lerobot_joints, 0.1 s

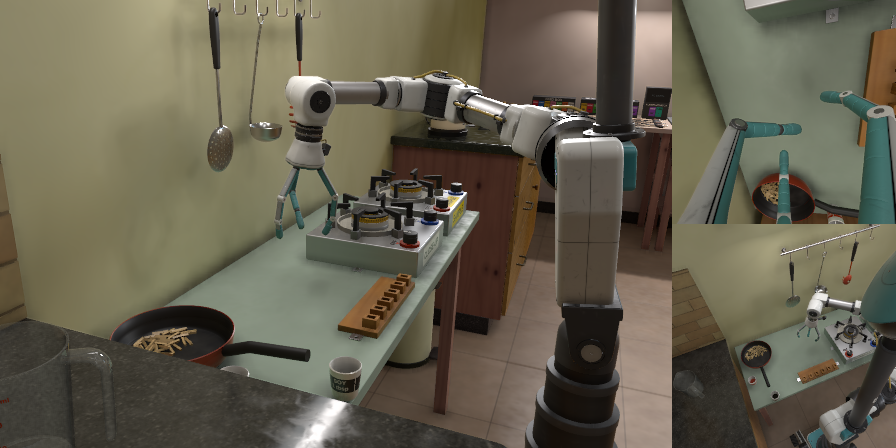R joints 108 44 -96 89 -87 87 87, 619 -171 928, 13 1 -99, -74 67 -9, 88, tips 0 22 185, 56 32 200, -56 32 200. Torso joints 263. Camera 142 1017 1357, 29 -90 -31, -95 -31 1
{"j1.pos": 108.0, "j2.pos": 43.6, "j3.pos": -95.8, "j4.pos": 88.9, "j5.pos": -87.2, "j6.pos": 86.6, "j7.pos": 87.0, "grip.pos": 50, "thumb_x.pos": 0.0, "thumb_y.pos": 21.5, "thumb_z.pos": 185.4, "index_x.pos": 55.8, "index_y.pos": 32.1, "index_z.pos": 199.5, "middle_x.pos": -56.1, "middle_y.pos": 32.4, "middle_z.pos": 199.6, "t1.pos": 262.8}

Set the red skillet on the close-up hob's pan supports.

{"j1.pos": 108.2, "j2.pos": 35.7, "j3.pos": -97.0, "j4.pos": 89.5, "j5.pos": -89.1, "j6.pos": 83.8, "j7.pos": 88.4, "grip.pos": 50, "thumb_x.pos": 0.0, "thumb_y.pos": 21.9, "thumb_z.pos": 185.3, "index_x.pos": 56.2, "index_y.pos": 32.2, "index_z.pos": 199.5, "middle_x.pos": -56.2, "middle_y.pos": 32.0, "middle_z.pos": 199.5, "t1.pos": 262.5}
